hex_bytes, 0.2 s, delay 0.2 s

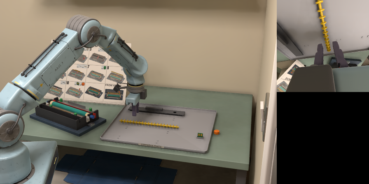R -21 684 1499, 0 100 0, -28 0 -96, 24. Base. Camera 1529, -1 37 93, 100 2 0

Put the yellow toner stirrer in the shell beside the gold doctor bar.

901803898800800800A9E800800800
